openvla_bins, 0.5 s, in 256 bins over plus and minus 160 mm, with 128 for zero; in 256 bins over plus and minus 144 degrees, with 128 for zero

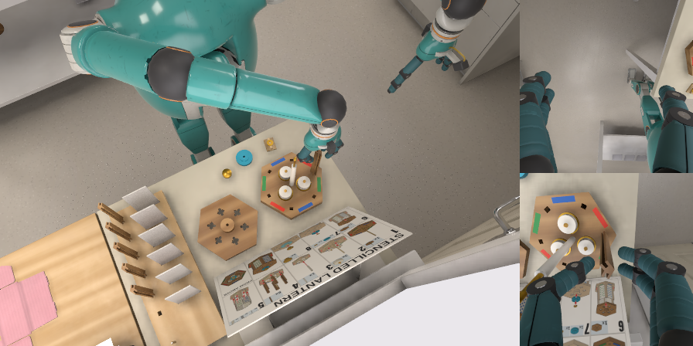R 150 -47 964, 6 35 94, 89 -44 10, 28, tips 0 -23 145, 12 22 147, -12 22 147. L 386 -239 916, 3 36 93, -88 45 -14, 126, tips 0 75 145, 12 -74 147, -12 -74 147. Base. Camera 1885, -3 -36 -93

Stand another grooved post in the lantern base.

121 132 95 128 126 123 57 128 128 128 128 128 128 128 128 128 128 128 128 128 128 128 255 128 128 128 128 128 128 128 128 128 128 128 128
